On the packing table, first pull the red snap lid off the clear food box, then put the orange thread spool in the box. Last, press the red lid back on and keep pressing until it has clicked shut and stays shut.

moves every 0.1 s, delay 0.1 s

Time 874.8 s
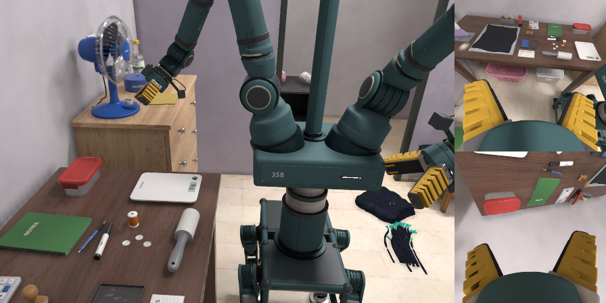C528 R435597515436565460531474409087e507496508 L579589383416554502508508599087e641512447

hold
R500503500 L500503500
R500509500e500509500 L500509500e500509500
R500518500e501518500 L500517500e500518500
R500525500e499524500 L500525500e500524500
R500528500e495525501 L500528500e500525497
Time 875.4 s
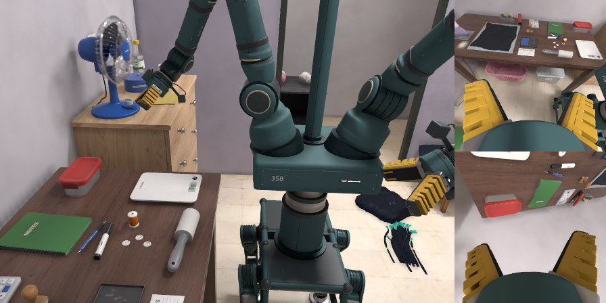C528 R435602515436565460531474409087e506499508 L579594383416554502508508599087e641516447

R500525500e497523501 L499526500e500523498
R500523500e499522500 L500523500e500522499
R500521500e501521500 L500521500e500521501
R500518500e505521499 L500517500e500520502
R500509500e508514498 L500509500e500514504
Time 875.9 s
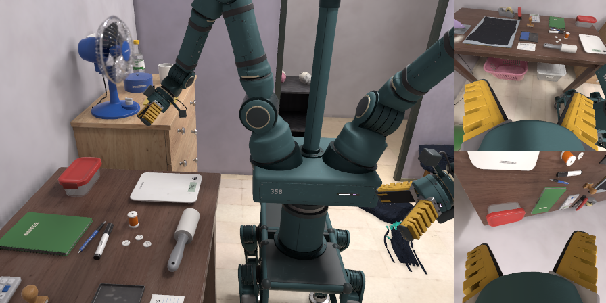C528 R436615515436565460531474409087e505511508 L579607383416554502508508599087e641528446

hold
hold
hold
hold
hold
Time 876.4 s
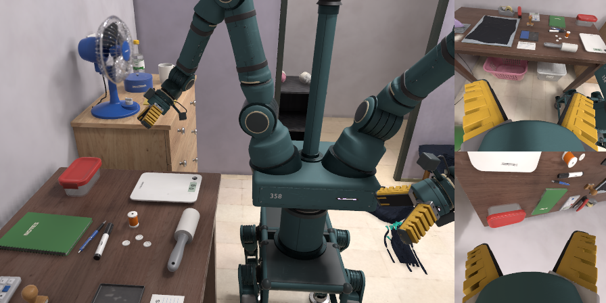C528 R435616515436565460531474409087e507515508 L579608383416554502508509599087e641531447

hold
Re503500507
Re505500511
Re506500513
Re506500512
Re506500513
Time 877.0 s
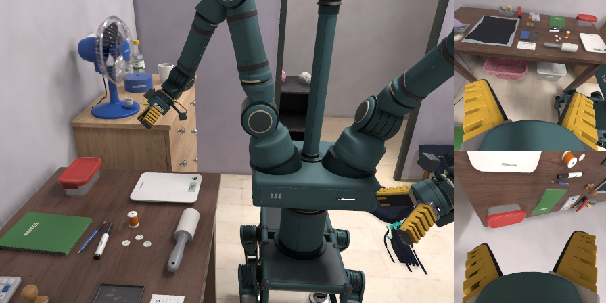C528 R436616515436565460531474409087e509515511 L579608383416554502508508599087e641531447

Re506500513
Re506500514
Re507501516
Re508501517
Re508502518
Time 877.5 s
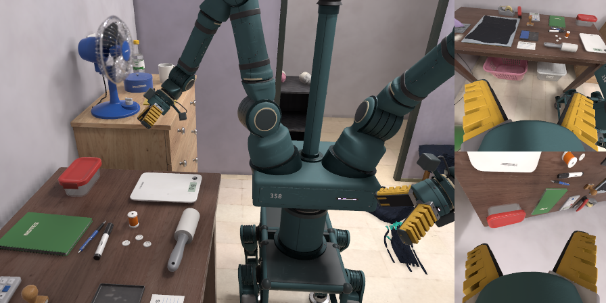C528 R435616515436565460531474409087e512515518 L579608383416554502508508599087e641531447

Re509503520
Re510504523
Re510505525
Re511506527
Re511508529
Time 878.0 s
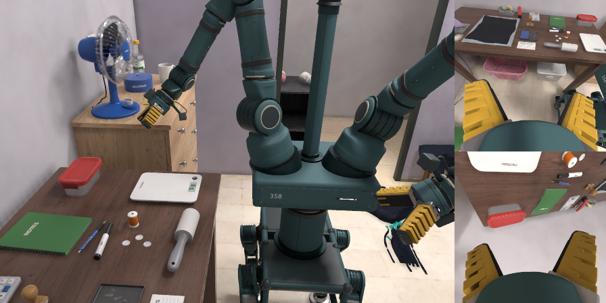C528 R436616515436565459531474409087e517516529 L579608383416554502508508599087e641531447

Re512510530
Re512512532
Re511514534
Re511517535
Re510518534
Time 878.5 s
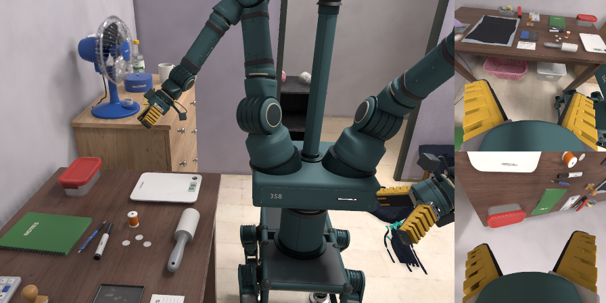C528 R436616515436565459531474409087e523522545 L579608383416554502508508599087e641531447

Re509519531
Re506516524
Re504513518
R497501500503499502460
R492501499508496505460e497528533
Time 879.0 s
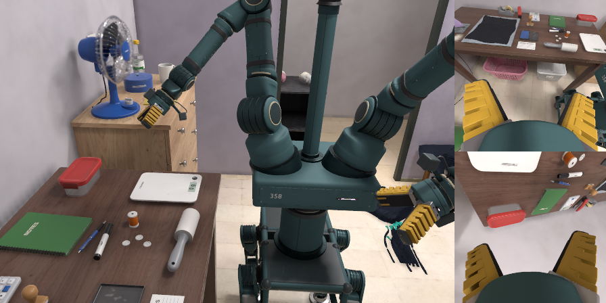C528 R436616515436565459531474409087e528530559 L579608383416554502508508599087e641531447

R487502498512494507460e490530531
R484503497514493508500e485526524
R484504497515493508465
R485503499515493509500
R485503498516493509500
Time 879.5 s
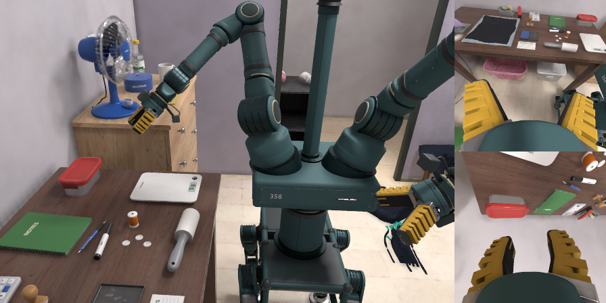C528 R429617514432565466542496409049e523544573 L579608383416554502508508599087e641531447

R485504497515493508500
R486505497516493507500
R487506497516493506500
R487507497516494506500
R487507497516494506500
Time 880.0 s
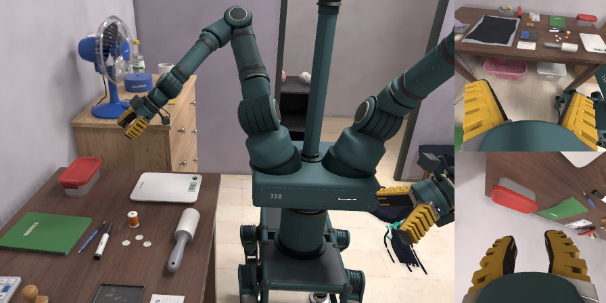C528 R422620513428564475552527419043e513547574 L579608383416554502508509599087e641531447

R488507497517493506500
R489507496517493505500
R489508495517493505500
R489508496517493504500
R489508496517494503500
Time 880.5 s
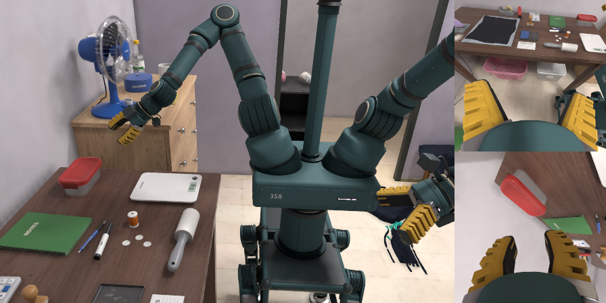C528 R415623512424563485557554438043e501545569 L579608383416554502508508599087e641531447

R490509496518494503500
R491511494518493503500
R491512494517493502500
R490512494517493502500
R489515493518494501500e473499476
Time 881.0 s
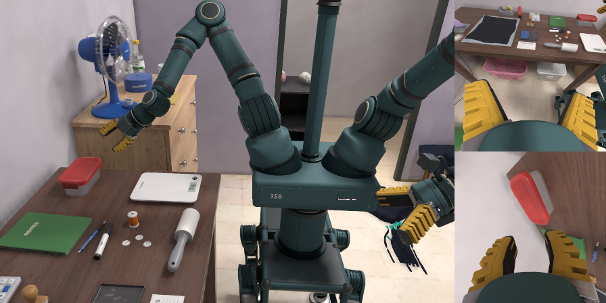C528 R410629509422563495560572465043e490541558 L579608383416554502508509599087e641531447

R487522494517494501500e468509482
R482533496514495501500
R480538499511496500500
R482536500507498500500
R489524501504499500500
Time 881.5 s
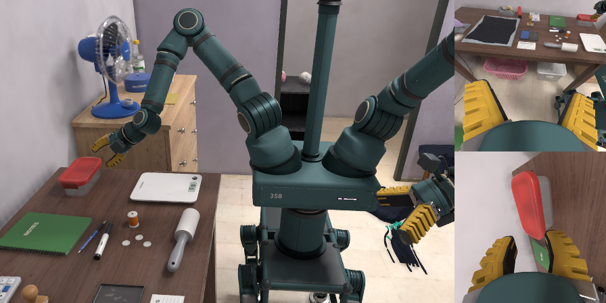C528 R402642507421562505561579492043e472549552 L579608383416554502508509599087e641531447

R496512501
hold
hold
hold
R492509500
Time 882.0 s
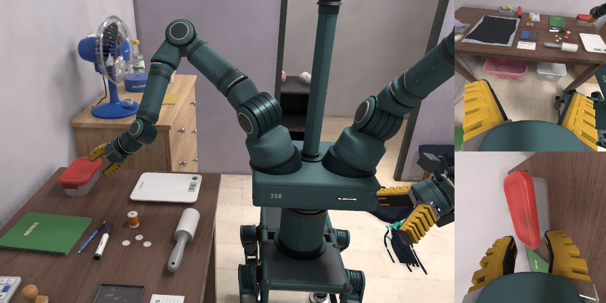C528 R399649508421562506561579495043e467556553 L579608383416554502508508599087e641531447

R485518500
R482522501
R483519501
R486514501
R488511501
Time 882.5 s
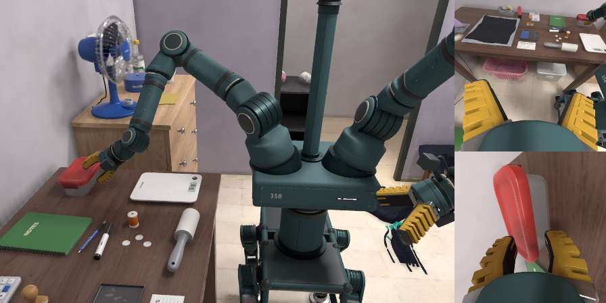C528 R392657508421562506561579495043e462565554 L579608383416554502508508599087e641531447

R493506500
hold
hold
hold
R500500500500500500460
R500500500500500500460
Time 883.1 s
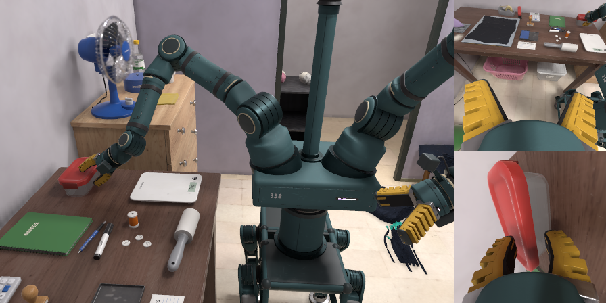C528 R389659508421562506561579495043e460568554 L579608383416554502508508599087e641531447

R500500500500500500460
R500500500500500500460
R500500500500500500477
hold
hold
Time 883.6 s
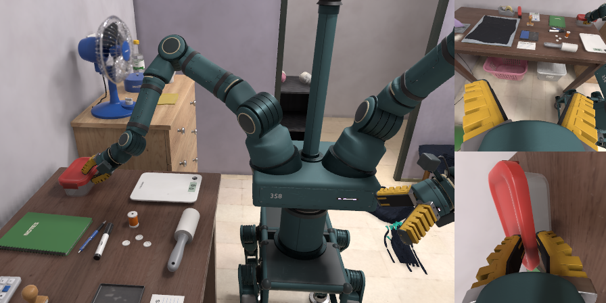C528 R390659508421561506561579495018e460568554 L579608383416554502508508599087e641531447

hold
R500501500500500494500
R500500501500500489500
R500500501500500486500
R501500501500500485500
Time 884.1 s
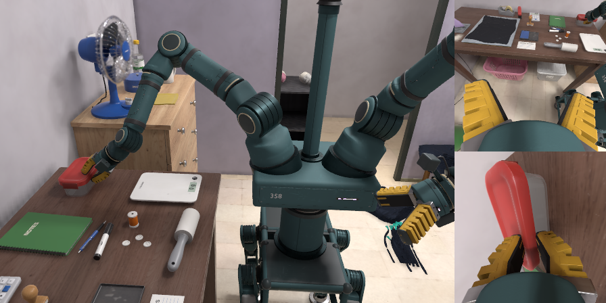C528 R390658508428569506569573495017e461565552 L579608383416554502508508599087e641531447

R501499500499500483500
R501499500499500483500
R501498500499500484500e500482475
R500497500500500486500e501489485
R500490500500500490500
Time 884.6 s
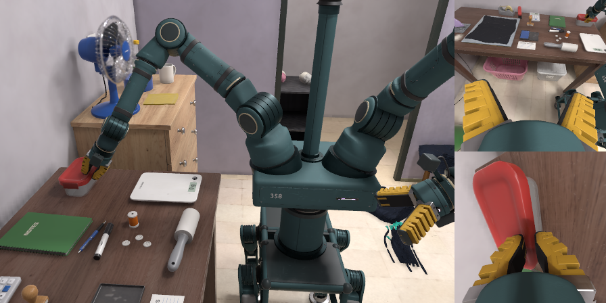C528 R390657508449586504586551493010e461553540 L579608383416554502508508599087e641531447

R500484500
R500486500
R500494500
hold
hold
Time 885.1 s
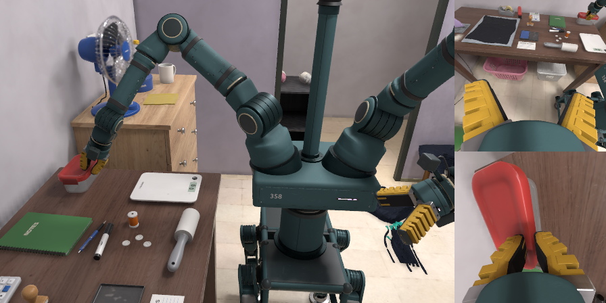C528 R390653508455589504589545493009e463549538 L579608383416554502508509599087e641531447

R501499499500499500500 L497500500500500500493
R503500497500494500500 L482502499
R505500495500487501500 L465503497
R506500494500482501500 L452504496501500501500
R507500493500481500500 L447504496
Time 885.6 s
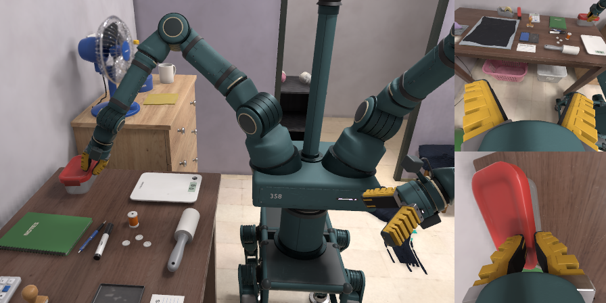C528 R391653507454589498589546504009e464549538 L569609383416554502508508599087e638532445

R507500493499480500500 L443504497501500501500
R507501492499480500500 L444505498
R508500492500480501500 L444506502500500501500
R508500492500480501500 L446507505500499501500
R507500492499480501500 L446507508501499501500
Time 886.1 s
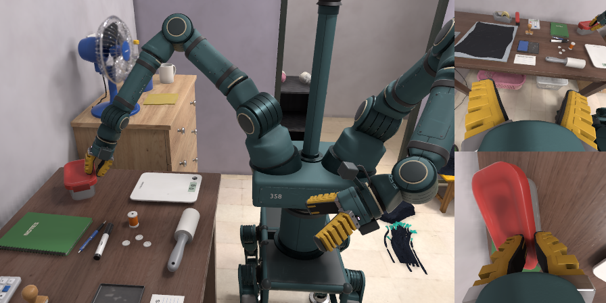C528 R395652502457589482581546535009e466550544 L541612383415553504509507599081e626536436

R507501493499480500500 L446508511501499501500
R507500493500480500500 L445508513
R507500493500480501500 L447509513500500501500
R507500492500480501500 L448509515
R508501492499480500500 L449510519501500501500
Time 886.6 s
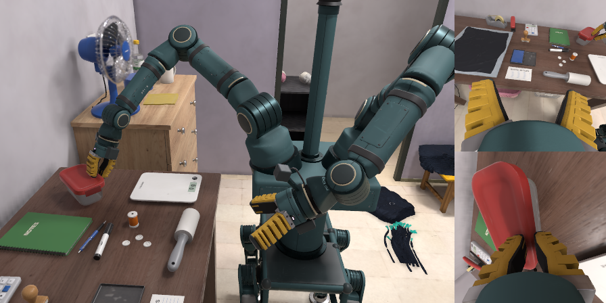C528 R399653499466588467564547561009e468561559 L513616389414551504508505600081e611542431

R507500493499480500500e501526518 L451510522501499501500
R507500493500480501500e500524514 L452510525
R507500492500480501500e499524511 L453510526500500501500
R508501492500480500500 L452511527
R508500492499480500500 L452512529501500501500
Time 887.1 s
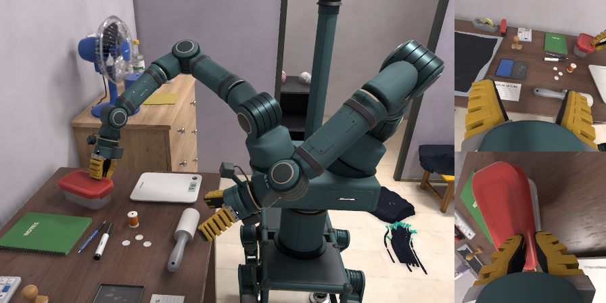C528 R402653495479588457538548579009e469574568 L488621402414550505508504600081e596549428

R507500492499480501500 L454511530
R507501493500481501500 L459511532500499501500
R507502493500482500500 L461512535500500501500
R505505495500488500500 L468512532501500501500
R502509498 L472509528
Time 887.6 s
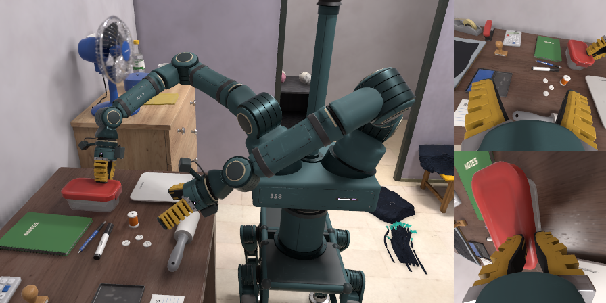C528 R406654491494588452510548587009e468585570 L466628420413549506508503600081e583562424

R501511500500499500500 L475507524
R500507500 L470508530500500501500
L466511536
L465513541501500501500
R500501500 L468514542
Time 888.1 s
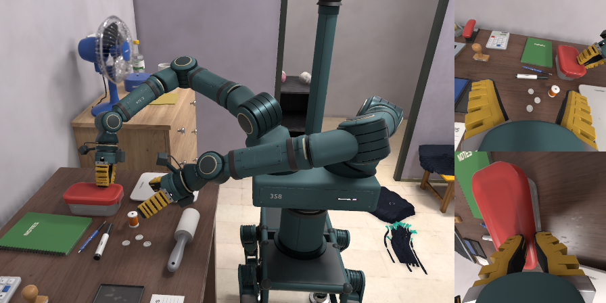C528 R406657491495588452508548587009e467589570 L451633436413549506508502600081e575584419

L471514545501500501500
L473514547
L474514548
L475514548500500501500
Re500499500 L475516546e471529525
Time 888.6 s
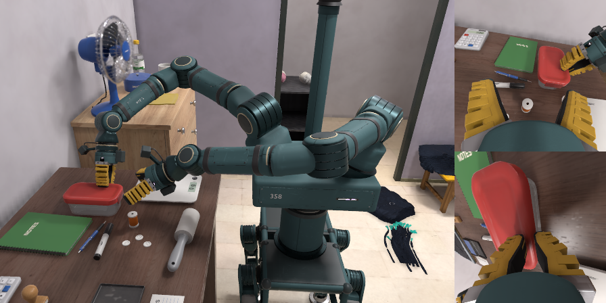C528 R406657491495588452508548587009e467589570 L437640460413548507508501600081e559598428

L475521545501500501500e472530528
L475532534e473530530
L477541521e476522530
L482543510500500501500e481515526
L487535504e487511520
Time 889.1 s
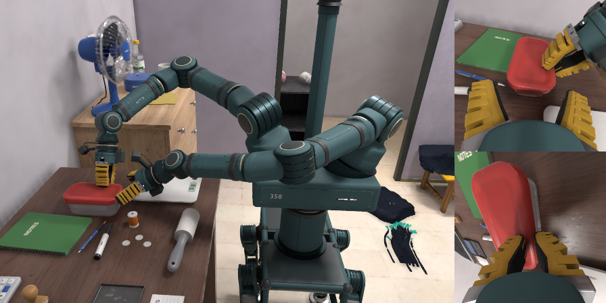C528 R406657491495588452508548587009e467588570 L425655478412547507508500600081e545611443

L493522500e492510512
L497508499e498505504
hold
hold
L493506499
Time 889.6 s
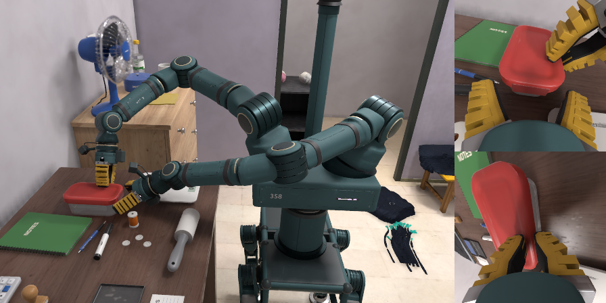C528 R406657491495588452508548587009e467588570 L422663478412546507508500600081e541615448

L487512500
L485514501
L487510501
L488508500
L489506500
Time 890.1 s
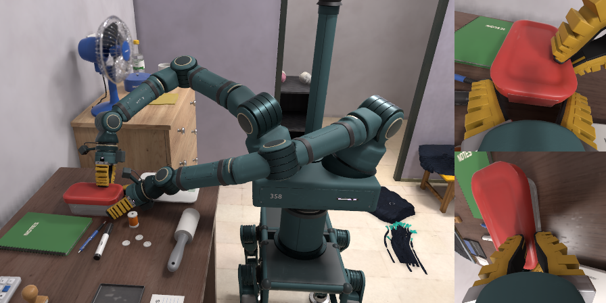C528 R406657491495588452508548587009e467588570 L416668478412546507508500600081e537617456

L493504500
hold
hold
hold
L500500500500500500481
hold
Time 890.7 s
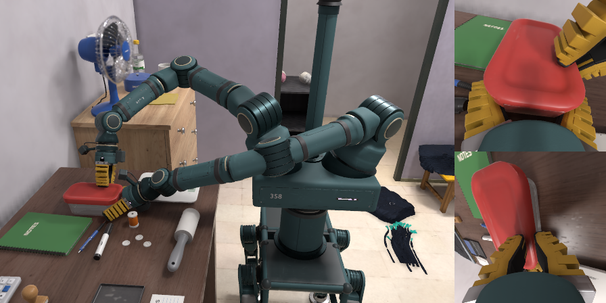C528 R406657491495588452508548587009e467588570 L414669478412546507508500600081e535617461

hold
hold
hold
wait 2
L500500500500500500490
hold
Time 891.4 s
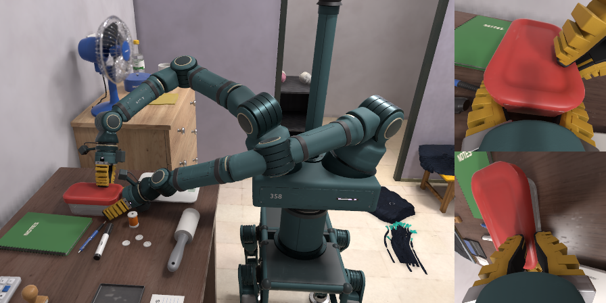C528 R406657491495588452508548587009e467588570 L414669478412546507508500600070e535617461

hold
hold
hold
hold
hold
R500499500 L500502500
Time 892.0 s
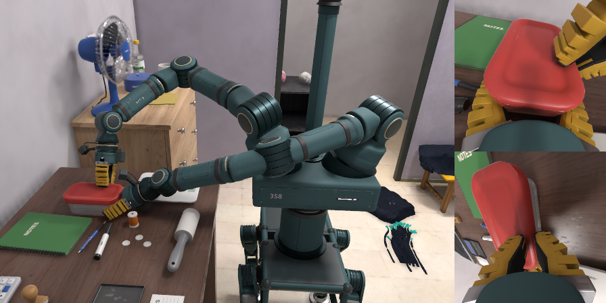C528 R406657491495588452508548587009e467588570 L414669478412546507508500600069e535617461

R500496500 L500503500
R500493500
R500492500
hold
hold
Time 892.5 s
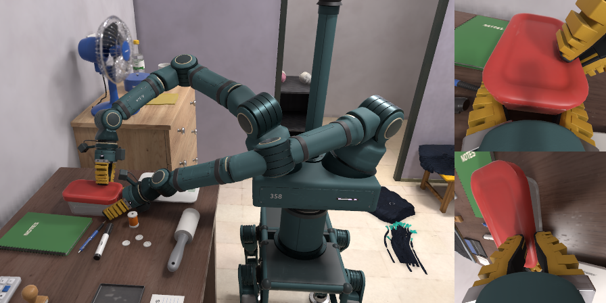C528 R406655491495588453507548588009e467587570 L414669478412546508508500600069e535617461

hold
R500499500499500500500 L500502500500499500512
L500501500
hold
hold
hold
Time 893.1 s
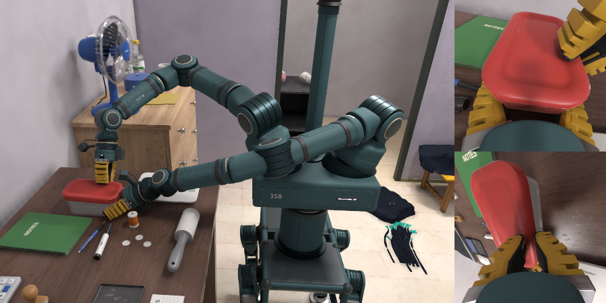C528 R406654491495588452507548587009e467587570 L414669478411546507508500600069e535618461

hold
hold
hold
R500489500 L510493499
R500478501500501500500 L520484499
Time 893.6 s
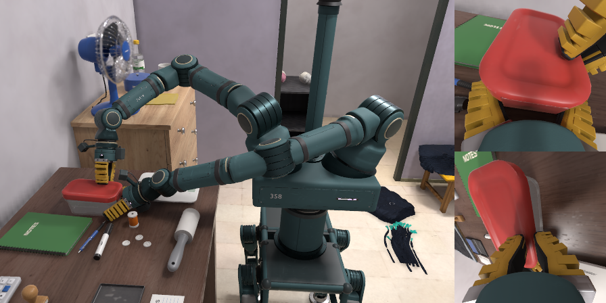C528 R406654491495587452507549587009e467587570 L414669478411546507508500600081e535618461

R502475508500506499500e511479504 L526471497
R503482516499513499500 L525464498
R502492523498518498500 L526457494500501499500
R503499524498519498500 L528457488500502497500
R504503524498519498500 L531465476499503494500
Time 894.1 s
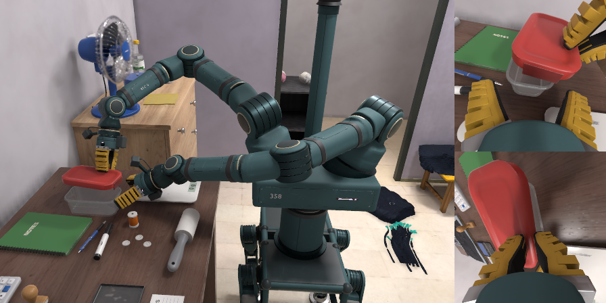C528 R407645496489587452522549584009e473579573 L426655477411546507508500600081e544610443

R504504525498520499500 L534475468499504492500
R504504525499520499500 L537482461499504491500
R503504524499519498500 L537485461498504490500
R503504522499517498500 L534486464498504490500e522439501
R503503520499516499500 L530486468499503492500e521460497
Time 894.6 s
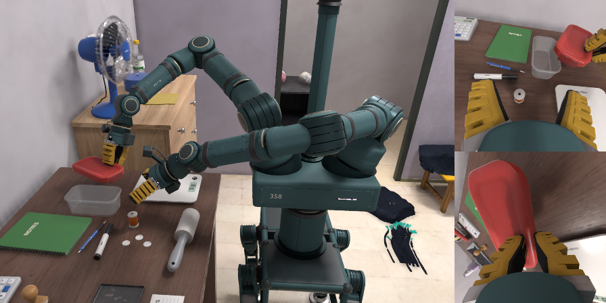C528 R409647509475586456551550570009e483572577 L443642461419557511514501599081e557583432

R503503520499516499500 L530487467499503492500e529486483
R503503521499517499500e510480495 L533488464499504491500e536507471
R503504524498519498500e510477493 L536486462499504491500e541513469
R504503524498519499500 L537484462499504491500e539511474
R504504524498519499500 L535485464499504491500e534509480
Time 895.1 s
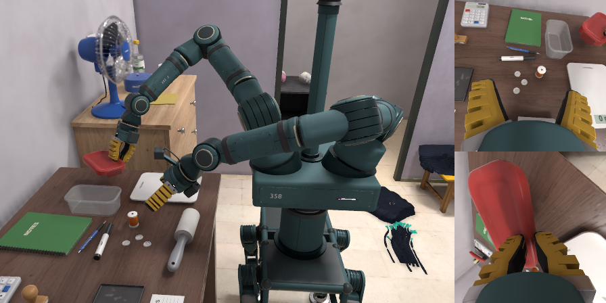C528 R411649520465586463571550550009e489562576 L459635443429569514520501598081e573576423

R504504524499519498500 L529488469499504492500e526504487
R503504524499519498500 L521492477499503494500
R503503521499517499500 L510495487
R502502516499513499500
R501501509 L500500500
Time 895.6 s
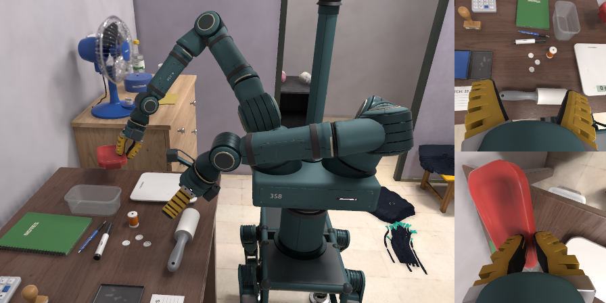C528 R413651532456586474584550522009e491550568 L472630429438576516525500597081e585578416

R500501503500502500500
hold
hold
R500514499
R500529499
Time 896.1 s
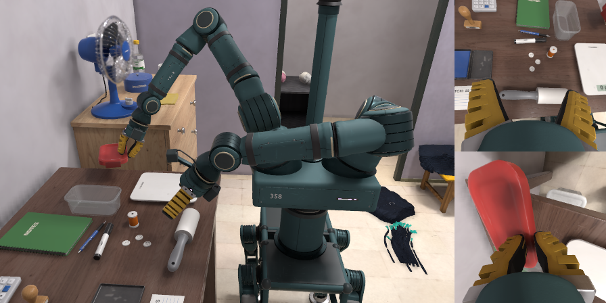C528 R414652534455586476585549517009e490548566 L472630429438577516525500597081e585578416

R499538498
R499535499500499500500
R501525500
R501516501
R500507500
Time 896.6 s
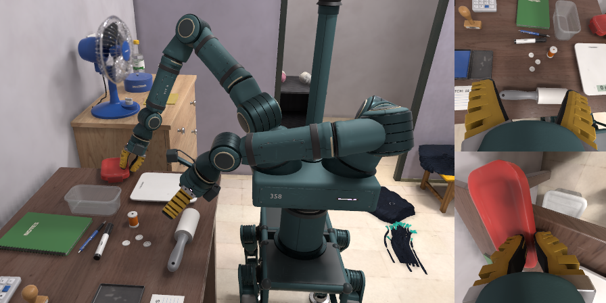C528 R414667533455586475585549518009e475552558 L472630429438577516525500597081e585578416

hold
hold
hold
R501502500500500500520
hold
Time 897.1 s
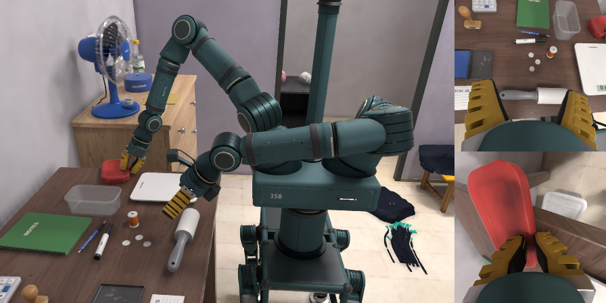C528 R413668533455586476585549518008e473552556 L472630429438577516525500597081e585578416

hold
hold
hold
R502506501499501499500
hold
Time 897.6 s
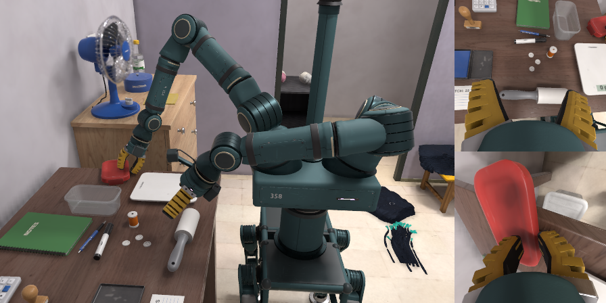C528 R413667533455586476585550519025e473551555 L472630429438577516525500597081e585578416

L499500500
hold
hold
R501506500
hold
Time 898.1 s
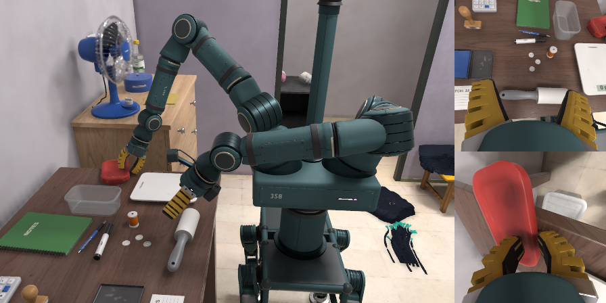C528 R413668533455586476585549519024e473551555 L472630429438576516525500597081e585578416

hold
R503495501498501499526
R505483501
R506468496496503498500e537496531
R507459488495505495500e541496530
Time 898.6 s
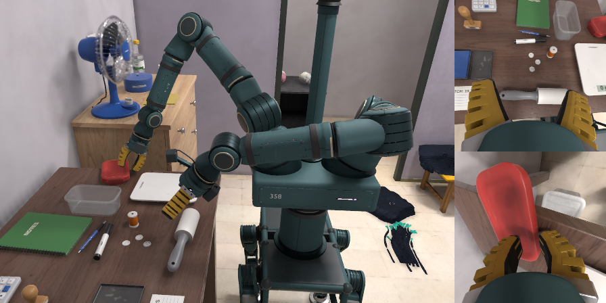C528 R415663534456586476586549517036e478550559 L472630429438577516525500597081e585578416

R508456480492508492500
R509459474491509491500
R512466464490510490500
R515475458491510490500
R516483452491510490500e496481478
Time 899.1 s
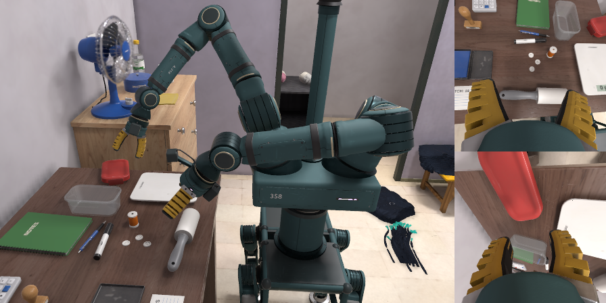C528 R419643520464588469593537497054e493546566 L472629429438577516525500597081e585578416

R516488451491510491500e492483476
R517492450490510491500e489486476
R518496450491510490500
R517500450491509490500
R517504450491509491500e482498479
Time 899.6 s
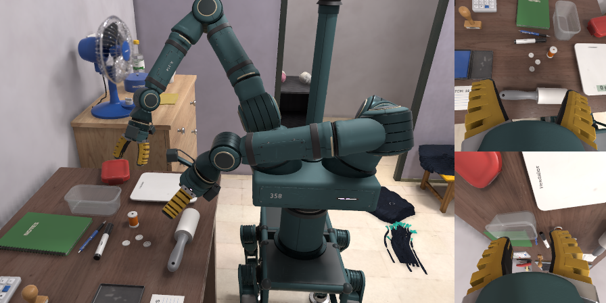C528 R428638495473588461595519475054e489537553 L472630429438577516525500597081e585578416

R517507451491509491500e479501478
R516510453492509491500e477500472
R513516461494507494500e475500467
R510522473496503497500
R509524478497502498500
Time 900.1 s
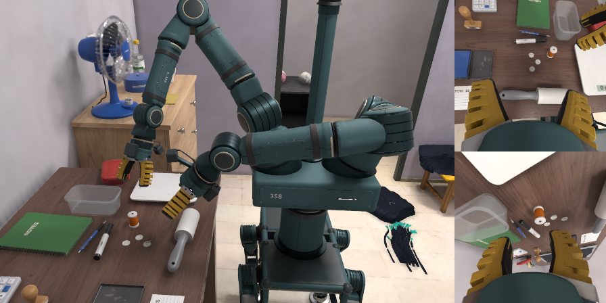C528 R435644472478585453592502460054e478536539 L472630429438577516525500597081e585578416

R506525482e479504461
R505525485e480507465
R503519492e486507476
R501508497
hold
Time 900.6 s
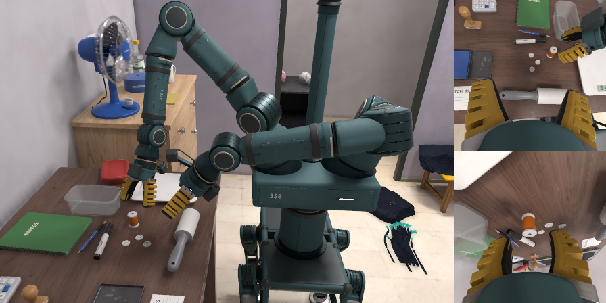C528 R437656465478585451591500459054e467539522 L472630429438577516525500597081e585578416

hold
R497510495
R495519490
R495522488
R496518490
